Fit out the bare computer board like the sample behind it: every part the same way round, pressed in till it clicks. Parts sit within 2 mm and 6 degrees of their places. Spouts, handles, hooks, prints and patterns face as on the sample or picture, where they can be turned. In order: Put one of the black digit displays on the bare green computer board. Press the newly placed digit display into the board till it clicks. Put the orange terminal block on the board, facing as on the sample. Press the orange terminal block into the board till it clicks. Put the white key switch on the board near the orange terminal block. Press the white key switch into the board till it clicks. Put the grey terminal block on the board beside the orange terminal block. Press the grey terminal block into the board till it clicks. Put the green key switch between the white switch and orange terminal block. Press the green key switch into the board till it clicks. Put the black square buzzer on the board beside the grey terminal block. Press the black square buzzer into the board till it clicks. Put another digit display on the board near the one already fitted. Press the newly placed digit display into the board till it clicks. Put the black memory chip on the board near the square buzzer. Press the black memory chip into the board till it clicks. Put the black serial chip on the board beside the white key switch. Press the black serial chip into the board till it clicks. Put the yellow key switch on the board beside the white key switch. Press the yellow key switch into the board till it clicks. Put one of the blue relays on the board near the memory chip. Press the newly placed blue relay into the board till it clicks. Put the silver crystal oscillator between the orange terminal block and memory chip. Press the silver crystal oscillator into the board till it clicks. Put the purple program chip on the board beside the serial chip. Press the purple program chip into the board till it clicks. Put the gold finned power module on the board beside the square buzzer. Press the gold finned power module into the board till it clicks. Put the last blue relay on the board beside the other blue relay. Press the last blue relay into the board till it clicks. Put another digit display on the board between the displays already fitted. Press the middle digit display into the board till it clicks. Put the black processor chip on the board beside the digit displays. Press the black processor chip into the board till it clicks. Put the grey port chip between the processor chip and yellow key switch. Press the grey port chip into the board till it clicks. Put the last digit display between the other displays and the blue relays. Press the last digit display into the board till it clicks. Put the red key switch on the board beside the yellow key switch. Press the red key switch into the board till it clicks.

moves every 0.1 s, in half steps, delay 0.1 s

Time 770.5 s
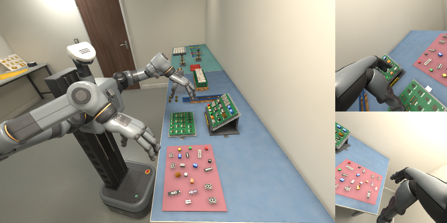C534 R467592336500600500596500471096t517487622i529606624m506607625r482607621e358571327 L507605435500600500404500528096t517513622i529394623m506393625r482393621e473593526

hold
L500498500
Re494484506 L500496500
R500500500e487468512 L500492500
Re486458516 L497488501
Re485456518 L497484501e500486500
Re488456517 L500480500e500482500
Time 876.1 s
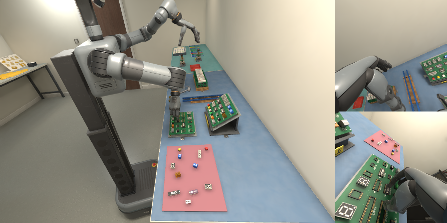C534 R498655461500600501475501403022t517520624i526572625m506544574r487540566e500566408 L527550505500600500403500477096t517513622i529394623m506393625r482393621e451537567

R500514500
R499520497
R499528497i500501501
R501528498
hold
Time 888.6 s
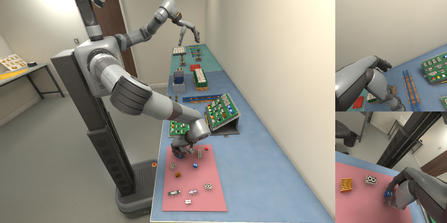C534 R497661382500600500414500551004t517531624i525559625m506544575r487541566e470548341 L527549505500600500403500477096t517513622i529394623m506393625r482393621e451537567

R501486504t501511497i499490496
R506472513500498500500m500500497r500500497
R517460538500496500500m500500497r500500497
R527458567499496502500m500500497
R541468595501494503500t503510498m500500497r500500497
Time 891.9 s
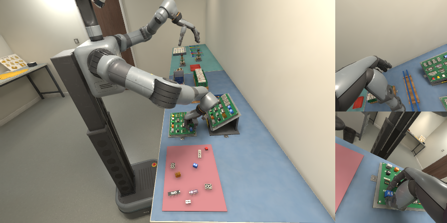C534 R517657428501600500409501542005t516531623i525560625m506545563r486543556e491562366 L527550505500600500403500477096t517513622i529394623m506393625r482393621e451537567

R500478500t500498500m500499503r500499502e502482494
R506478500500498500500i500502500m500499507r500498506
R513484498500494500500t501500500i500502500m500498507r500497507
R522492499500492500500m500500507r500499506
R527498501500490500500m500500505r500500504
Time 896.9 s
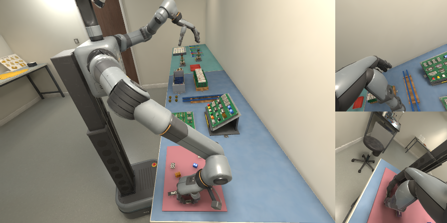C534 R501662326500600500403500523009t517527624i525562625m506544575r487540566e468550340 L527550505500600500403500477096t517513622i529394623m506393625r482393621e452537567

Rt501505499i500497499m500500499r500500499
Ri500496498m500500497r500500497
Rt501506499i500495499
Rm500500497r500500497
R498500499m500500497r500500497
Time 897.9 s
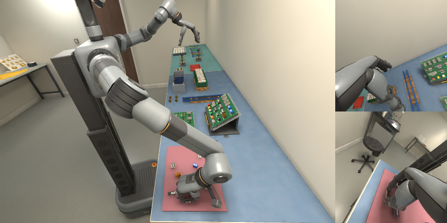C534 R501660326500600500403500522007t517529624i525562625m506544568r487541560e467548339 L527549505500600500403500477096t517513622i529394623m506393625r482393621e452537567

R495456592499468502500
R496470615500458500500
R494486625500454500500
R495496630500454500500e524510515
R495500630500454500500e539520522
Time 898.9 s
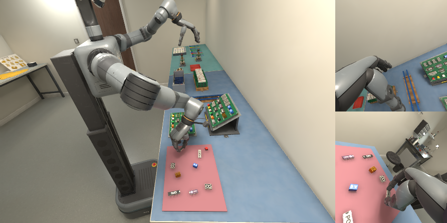C534 R499650388500600500414500449007t517529624i525562625m506544568r487541560e478549346 L527549505500600500403500477096t517513622i529394623m506393625r482393621e451537567

R495500630502454501500e561544581
R496502628500454500500e559540593
R496504626501454498500
R494508621503456499500
R493512604500464500500
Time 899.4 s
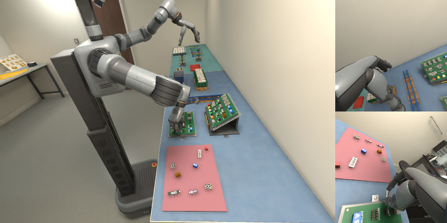C534 R498650423500600500444500417007t517529624i525562625m506544568r487541560e493561369 L527549505500600500403500477096t517513622i529394623m506393625r482393621e451537567

R495518581500472500500e523516584
R497522550503482499500e517500561
R500522523503490499500e509498535
R500514506e504500514
hold
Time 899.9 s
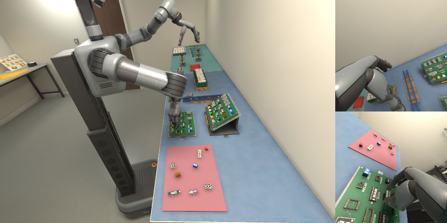C534 R497655442501600501466501406007t517529624i525562625m506544568r487541560e499565389 L527550505500600500403500477096t517513622i529394623m506393625r482393621e451537567

hold
hold
R500502500498500499500
R500506500
R499508497
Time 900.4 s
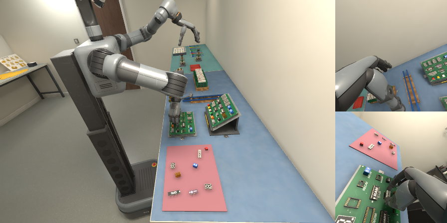C534 R497656442501600501466501406007t517529624i525562625m506544568r487541560e499566389 L527549505500600500403500477096t517513622i529394623m506393625r482393621e451537567

R497508497
R498506499
R499506502
hold
hold
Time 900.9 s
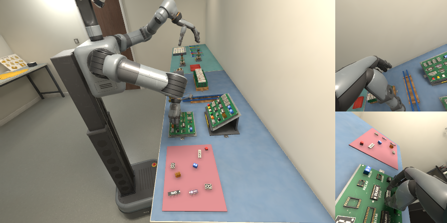C534 R496657442501600500466500406007t516529624i525561625m506544568r487541560e499567390 L527549505500600500403500477096t517513622i529394623m506393625r482393621e451537567

hold
Rt501504499i500496499
Rt500501500i500499500
Rt500499500i500501500
Rt500499500i500501500
R500498500t500498500i500502500
R501496498t500497500i500503500
R500492500t500496500i500504500
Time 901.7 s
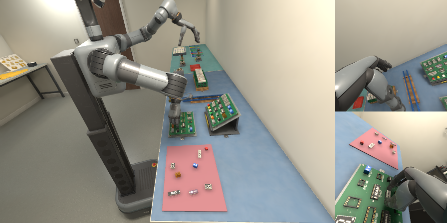C534 R496658442501600500466500406010t516527624i525563625m506544568r487541560e499567390 L527550505500600500403500477096t517513622i529394623m506393625r482393621e451537567

R498488499t501505500i500495500m500500507r500499506
R498486499t501507500
R500490500i500493500
R500494500t500506500i499494500r500500502
R500498500t500505500
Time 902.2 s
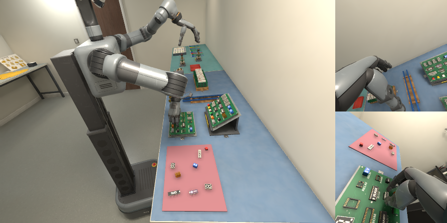C534 R496655442501600500466501406004t517531624i525560625m506544574r487540566e499565389 L527549505500600500403500477096t517513622i529394623m506393625r482393621e451537567

R500500500499498502500t500501499i500497499
R499500502t500503499i500499499
R499500502500498500500t500502500
hold
R499500502500498500500
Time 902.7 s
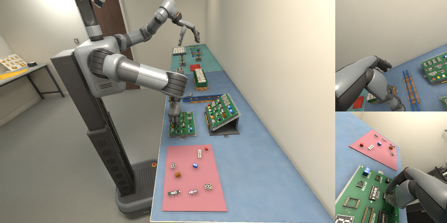C534 R496655442500600500467500406000t517535623i524555625m506544575r487540567e499565389 L527549505500600500403500477096t517513622i529394623m506393625r482393621e451537567

R499502502500498500500
R500508500
R499514497
R499518497
R497524497
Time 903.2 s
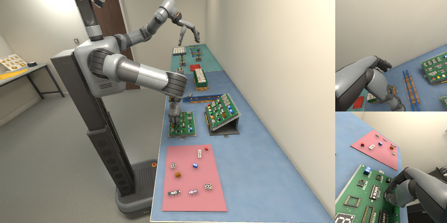C534 R496656442501600500468500405000t517537624i524555624m506544575r487540567e499566390 L526549505500600500403500477096t517513622i529394623m506393625r482393621e451537567

R497526497i500501501
R499524497i500503502
Rt500502499
Ri500506502
R500522500t500501499i501509502
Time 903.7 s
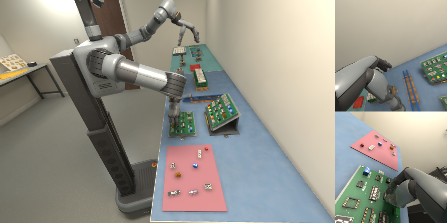C534 R496656441502600499468500405000t517535624i524552624m506544575r487540567e499566390 L526549505500600500403500477096t517513622i529394623m506393625r482393621e451537567

R499510502i501510502
R501496498i501511503
R502480484501504503500i501510503
R502468463502512501500t500496501i500506501
R505472432502524501500t500490501i500505499
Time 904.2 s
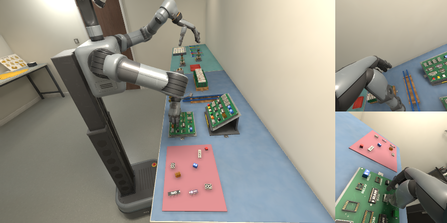C534 R497654440500600500467500406000t517536623i525562626m506544575r487540567e499565388 L527550505500600500403499477096t517513622i529394623m506393625r482393621e451537567

R508482403500532500500t500485501i501509499
R511490385500538500500t500483500i501513499
R515496378500542500500
R516498376499542502500e455454412
R512498375499542502500
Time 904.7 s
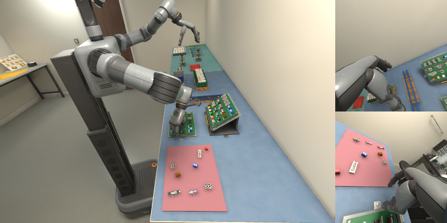C534 R500650411501600501436501423026t517517624i526576625m506544575r487540567e492556364 L527549505500600500403500477096t517513622i529394623m506393625r482393621e451537567

R512500375498542499500
R513500377498542499500
R513500377500542500500
R514500376500542500500
R514500376500542500500
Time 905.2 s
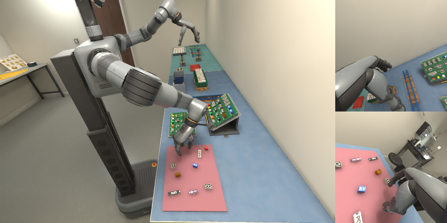C534 R503650376500600500411501454028t517516624i526577625m506544575r487540567e477545346 L527549505500600500403500477096t517513622i529394623m506393625r482393621e451537567

R513502377499542502500
R514506380500542500500e485492488
R514514386500538500500e494500494
R512524407498532499500
R507532431498524499500
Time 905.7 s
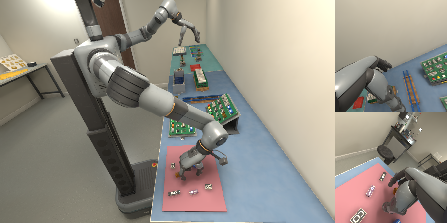C534 R507652344500600500400500491028t517516624i526577625m506544575r487540567e470541340 L527549505500600500403500477096t517513622i529394623m506393625r482393621e451537567

R504530459500514500500
R502526484
R499514497
R498504499498500499500
R500500500
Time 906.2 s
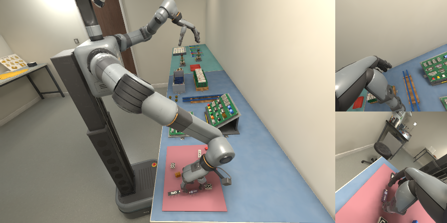C534 R508658336500600500400500500028t517516624i526577625m506544575r487540567e472547342 L527550505500600500403500477096t517513622i529394623m506393625r482393621e451537567

hold
hold
R500508500
R500518500
R500522500
R500518500t500504500i500497500
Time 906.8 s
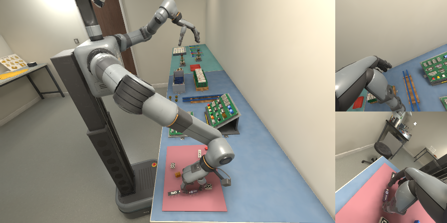C534 R508660336500600500400500500028t517516624i526577625m506544575r487540567e472548342 L527549505500600500403500477096t517513622i529394623m506393625r482393621e451537567

Rt500506500i499495500
R497504501
Rt500505500i499495500
Rt500505500i499495500
R500504500t500505500i499495500
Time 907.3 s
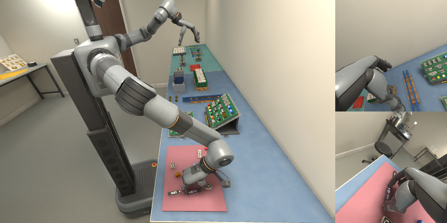C534 R508662336500600500400500500023t517520624i526573625m506544575r487540567e473550343 L526549505500600500403500477096t517513622i529394623m506393625r482393621e451537567

Rt500506500i499494500
Rt501504499i500496499m500500499r500500499
Rm500500498r500500498
Rm500500497r500500497
Rm500500497
hold
R500502500r500501498
